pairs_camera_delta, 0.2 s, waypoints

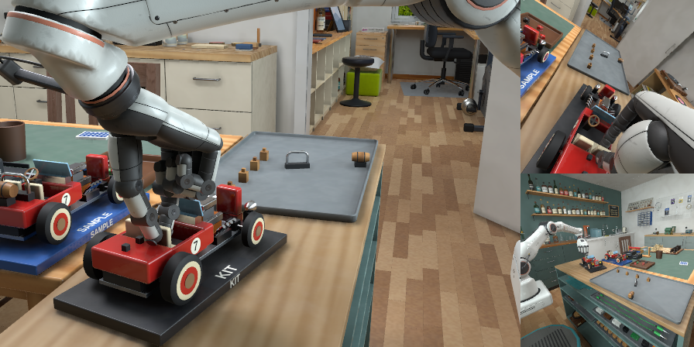R -125 66 729, 1 95 32, 57 -27 78, 0, tips 21 52 175, 24 75 178, 9 64 89, -14 61 80, -31 59 72. Base. Camera 1137, 1 -95 -30

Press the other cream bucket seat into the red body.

position x=+0 y=+3 z=+1 rotation rx=+0.4 ry=+0.3 rz=-1.0 grip=+1 thumb thumb_x=+5 thumb_y=+35 thumb_z=-15 index index_x=+7 index_y=-34 index_z=-18 middle middle_x=+0 middle_y=+0 middle_z=+0 ring ring_x=+0 ring_y=+0 ring_z=+0 little little_x=+1 little_y=-1 little_z=+0 | base forward=+0 left=+0 turn_left=+0.0
